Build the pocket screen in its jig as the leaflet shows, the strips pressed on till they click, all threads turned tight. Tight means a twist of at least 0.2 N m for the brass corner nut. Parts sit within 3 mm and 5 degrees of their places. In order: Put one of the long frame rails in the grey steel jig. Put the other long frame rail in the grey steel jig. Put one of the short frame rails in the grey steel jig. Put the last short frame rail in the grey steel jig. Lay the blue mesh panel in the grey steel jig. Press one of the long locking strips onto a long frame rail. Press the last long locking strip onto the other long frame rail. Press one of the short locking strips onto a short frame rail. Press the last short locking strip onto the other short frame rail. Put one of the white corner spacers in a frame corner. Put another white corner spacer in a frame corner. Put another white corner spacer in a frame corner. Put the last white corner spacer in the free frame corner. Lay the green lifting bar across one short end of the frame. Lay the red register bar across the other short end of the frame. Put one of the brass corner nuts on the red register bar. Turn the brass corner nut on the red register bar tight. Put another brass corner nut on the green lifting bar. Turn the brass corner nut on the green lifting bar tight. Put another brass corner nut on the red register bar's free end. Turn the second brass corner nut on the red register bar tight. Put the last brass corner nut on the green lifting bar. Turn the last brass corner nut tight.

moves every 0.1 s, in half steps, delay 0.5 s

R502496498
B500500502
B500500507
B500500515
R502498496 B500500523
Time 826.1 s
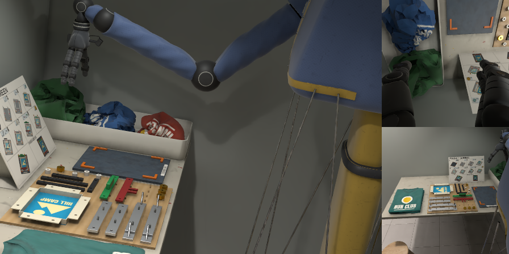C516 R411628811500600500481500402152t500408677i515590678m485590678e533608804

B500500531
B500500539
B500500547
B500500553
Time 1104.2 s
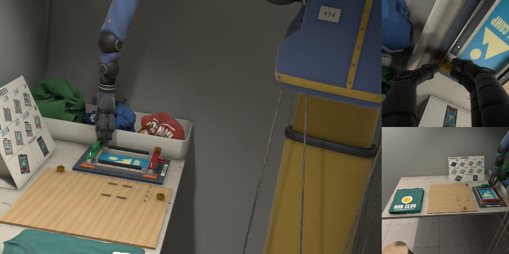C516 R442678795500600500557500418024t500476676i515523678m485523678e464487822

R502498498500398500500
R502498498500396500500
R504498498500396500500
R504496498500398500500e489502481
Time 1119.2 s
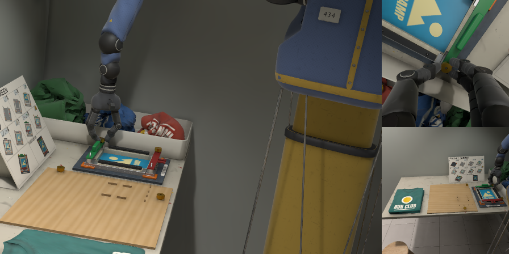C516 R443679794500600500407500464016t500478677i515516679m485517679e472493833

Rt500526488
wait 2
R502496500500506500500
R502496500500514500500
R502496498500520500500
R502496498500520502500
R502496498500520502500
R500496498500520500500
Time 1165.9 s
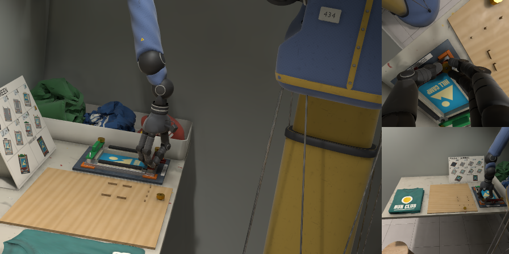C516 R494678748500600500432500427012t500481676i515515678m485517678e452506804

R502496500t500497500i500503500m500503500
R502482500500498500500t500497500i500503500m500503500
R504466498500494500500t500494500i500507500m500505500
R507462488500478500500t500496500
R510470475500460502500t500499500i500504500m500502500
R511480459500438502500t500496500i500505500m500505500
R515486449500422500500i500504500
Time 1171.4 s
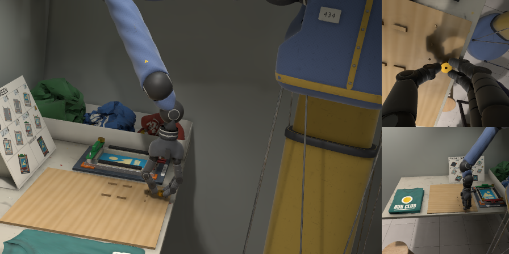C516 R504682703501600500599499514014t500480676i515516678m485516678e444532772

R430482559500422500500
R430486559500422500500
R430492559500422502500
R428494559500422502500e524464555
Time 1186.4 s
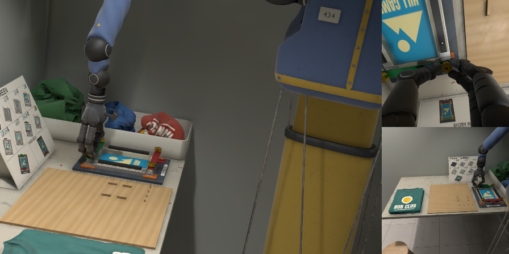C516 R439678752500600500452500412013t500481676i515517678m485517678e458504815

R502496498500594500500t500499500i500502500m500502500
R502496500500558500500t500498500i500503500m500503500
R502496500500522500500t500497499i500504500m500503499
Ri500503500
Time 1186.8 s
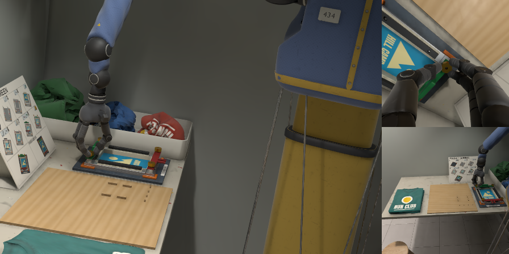C516 R439678752500600500406500465014t500481676i515517678m485517678e458504816

Rm500502500
R504498502500494500500
R504498502500460500500i500501500m500502500
R502496502500424500500
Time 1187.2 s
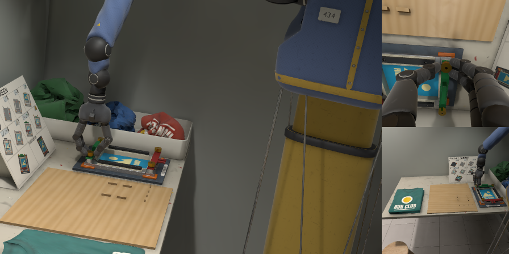C516 R439678752500600500400500509020t500478677i515520678m485520678e459505816

R502496504500406500500m500501500e495500492
R502496502500402500500
R502498502500400502500
R500498502500402502500
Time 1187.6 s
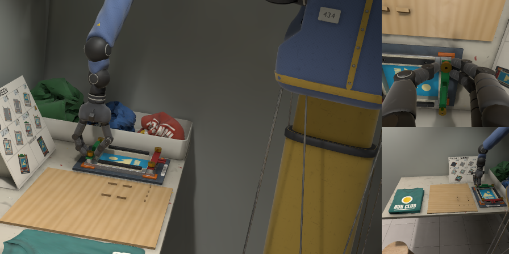C516 R439678752500600500400500498023t500476676i515522678m485521678e459505816

R500498502500402500500e495500492
R500496502500402500500
R500496502500402500500
R502496502500402500500
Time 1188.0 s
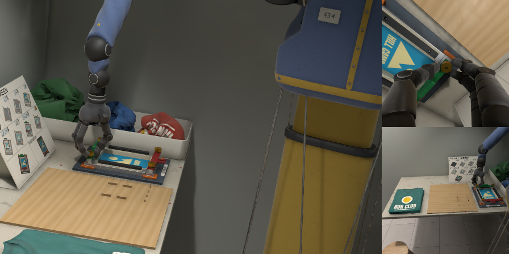C516 R439678752500600500425500434023t500476676i515522678m485522678e458504815

R500498500500402500500e496502494
R500498500500400500500
R500496500500402502500
R502498502500402502500
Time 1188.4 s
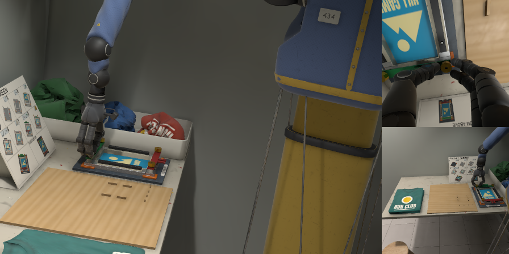C516 R439678752500600500485500401023t500476676i515522678m485522678e458503814

R500496498500402500500
R502496498500402500500
R502498498500402500500e495504492
R502498498500402502500
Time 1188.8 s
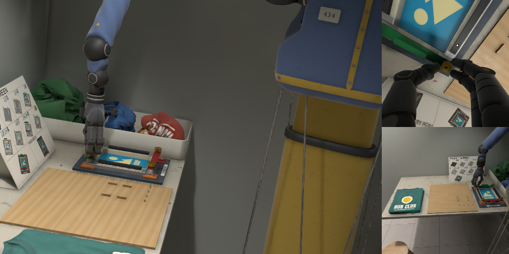C516 R438678752500600500554500416023t500476676i515522678m485522678e457502813

R502496498500402502500
R504496500500400500500
R504498498500400500500
R504498500500402500500e495504492
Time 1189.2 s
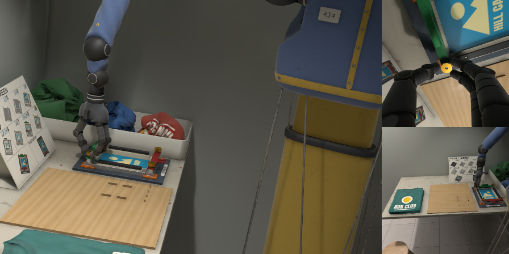C516 R438678752500600500596500471023t500476676i515522678m485522678e456501812

R504496500500402500500
R502496500500402500500
R504498500500402500500
R506498500498402500500e498504496
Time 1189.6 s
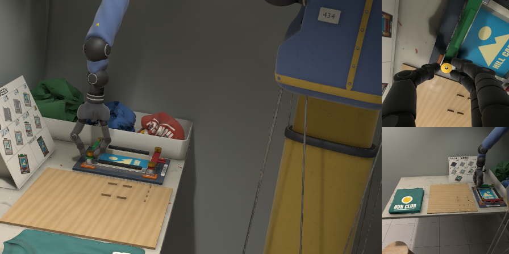C516 R438678751500600500591500541023t500476676i515522678m485522678e455501810

R506496500498400500500
R504496502500402502500
R504496502500402502500
R504498502500402500500t500503500i500496500m500497500
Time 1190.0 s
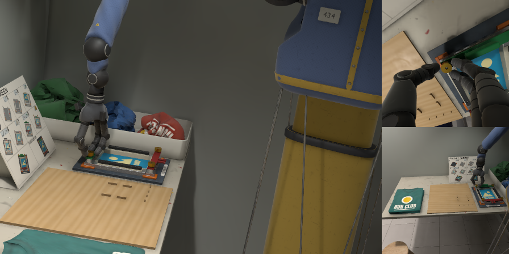C516 R438678751500600500543500590023t500476676i515522678m485522678e455500809

R504496500500402500500m500496500e498506496
R504496502500402500500t500504500i500495500
R504496502500422500500t500498500i500495500m500496500
R504498504500460500500i500495500m500501500
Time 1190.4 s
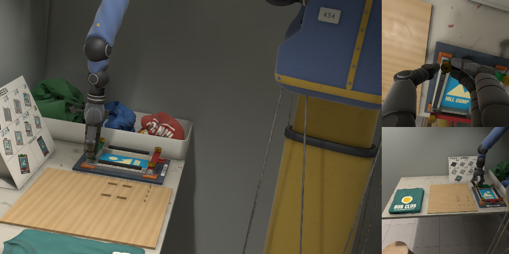C516 R439678751500600500473500596023t500476676i515522678m485522678e455499809

Rt500501500i500499500m500501500
Rt500506498i500497498m500498499
Rt500511497i500494497m500494498
R502496500500522500500t500506498i500495498m500495499
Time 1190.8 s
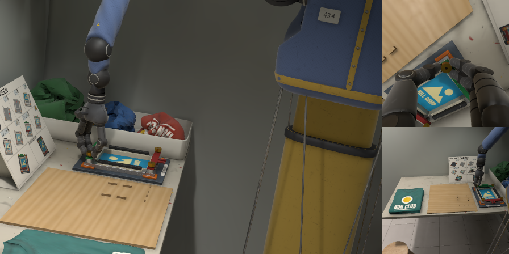C516 R439678751500600500420500560017t500478676i515518678m485519678e455499808

R502496500500560500500t500504499m500497499
R500496500500588500500t500505498i500495498m500497499
R500496500500598500500t500506498i500494498m500496499
R500496500500598500500t500508498m500495499e500510502
R500496500500598500500t500509497i500493498m500494498
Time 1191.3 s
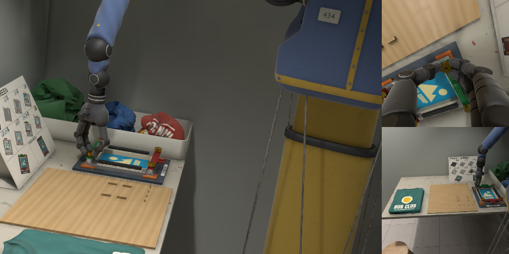C516 R439678751500600500418500557015t500480676i515517678m485518677e455499808

R500496500500598502500t500510496i500492497m500493497
R500496502500598502500
R500496502500600500500i500491497m500492498e502512506
R500496502500600500500t500510497m500492498
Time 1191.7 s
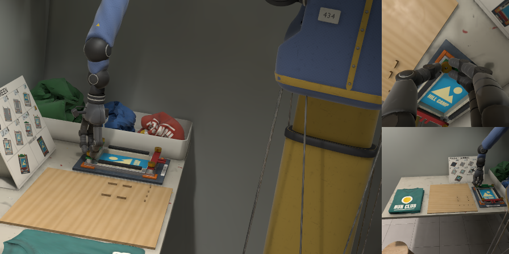C516 R439678751500600500466500594015t500480676i515517678m485518677e455500808

R500496502500598500500
R502496502500598500500
R502496502500598500500
R502496502500598500500
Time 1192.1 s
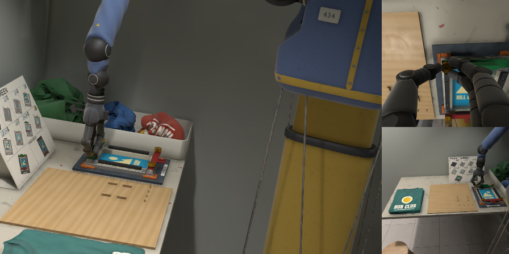C516 R438678751500600500535500594014t500481676i515516678m485517677e455500810

R502496502500598500500e500508502
R502496502500600500500
R502496502500600500500
R502496502500598500500e502508506
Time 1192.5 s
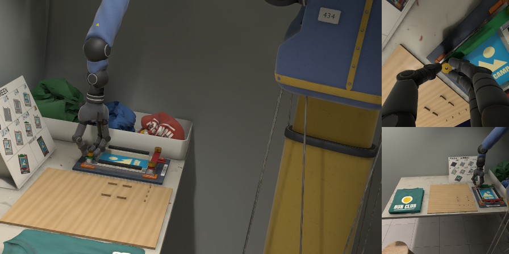C516 R438678751500600500588500548013t500481676i515516678m485517678e456501810

R502496502500598500500
R502496502500600500500
R504496502500598500500
R504496502500598500500
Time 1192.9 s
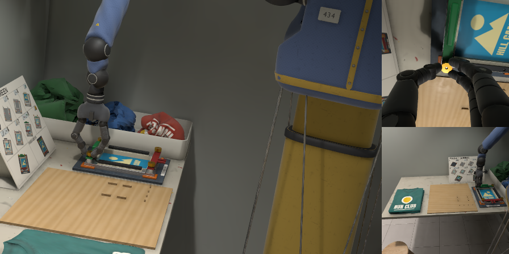C516 R438678752500600500598500479013t500481676i515517678m485517678e456501811

R504496500500598500500e502510506
R504496500500600500500
R504496500500600500500
R504496502500598500500
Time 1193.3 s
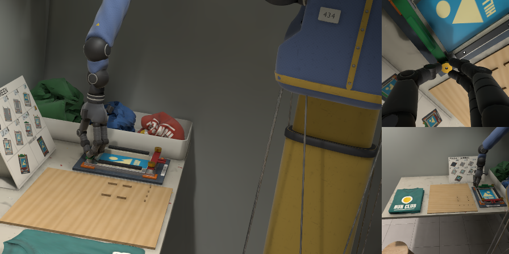C516 R438678752500600500560500420013t500481676i515517678m485517678e457502813

R502496500500598500500
R502496500500598500500e502508506
R502496500500598500500
R502496500500600500500
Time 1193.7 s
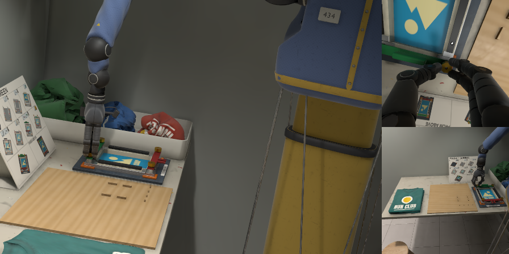C516 R439678752500600500494500400013t500481676i515516678m485517678e458503814

R502496500500600500500t500505498i500496499m500496499
R502496500500598500500t500501500i500501500m500500501e502510506
R502496500500592500500t500499500i500502500m500502500
R502496500500560500500t500498500i500503500m500503500
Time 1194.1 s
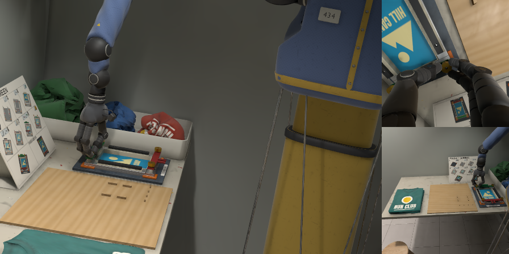C516 R439678752500600500430500428013t500481676i515516678m485517678e458504815

Rt500497499i500504499m500504499
Ri500503500
Rt500498500
R504496500500494500500i500502500
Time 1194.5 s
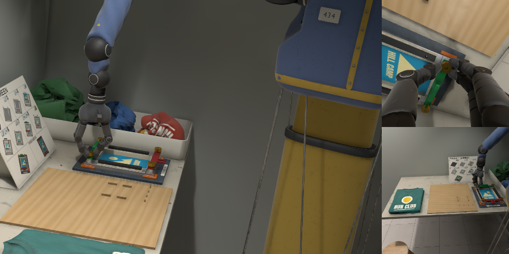C516 R439678752500600500400500491015t500479677i515517678m485517678e459505816

R504496502500460500500m500501500
R502496504498424502500
R502498504498406502500
R502498502500402500500
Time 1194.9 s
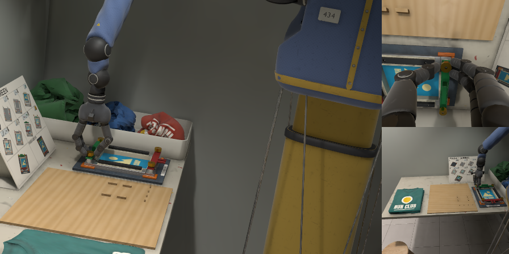C516 R439678752500600500400500509022t500476676i515521678m485521678e459505816

R502498502502402500500e493502488
R500496502500402500500
R500496502500402500500
R500496502500402500500
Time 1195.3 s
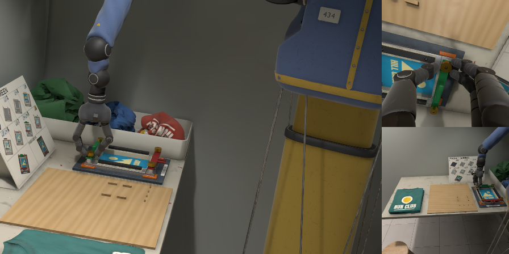C516 R439678752500600499404500473024t500475677i515522678m485522678e458504816

R502498502500402500500e496502494
R500496502500400502500
R500496500500400502500
R502498502500402500500
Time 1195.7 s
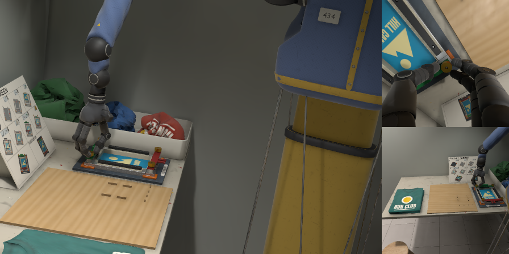C516 R439678752500600500444500417024t500475677i515522678m485522678e458503814

R500498500500402500500
R500496498500402500500e495504492
R500496498500402500500
R500496498500402502500
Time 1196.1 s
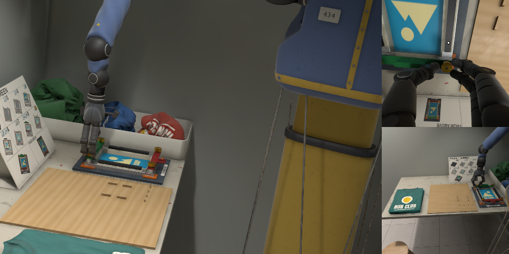C516 R438678752500600500512500401024t500475677i515522678m485522678e457502813

R502498500500402502500
R504498500500402500500
R502498498500402500500e495504492
R502498498500400500500
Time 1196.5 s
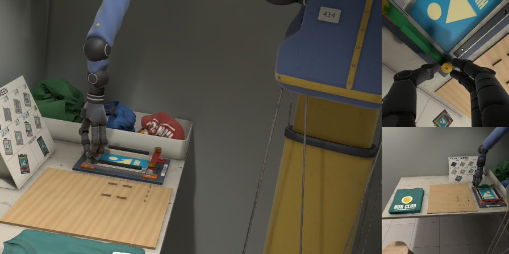C516 R438678752500600500574500433024t500475677i515522678m485522678e457502812

R504496498500402500500
R504496500500402500500
R504496500498402502500
R504498500498402502500e498504496
